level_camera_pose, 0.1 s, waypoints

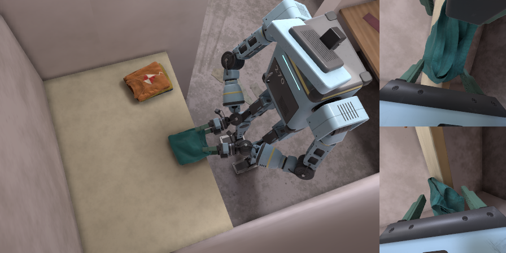R 225 1662 615, -92 27 -28, 25 96 8, 87. L 261 1664 507, -97 24 -5, 24 97 8, 87. Base. Camera 1670, 10 93 36, 99 -11 0
R556916404408527472525596508087 L565916377403524495524597508087 B500500500

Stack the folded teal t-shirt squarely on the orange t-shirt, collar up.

R557914404408527471525596508080 L567914377403525495525597508080
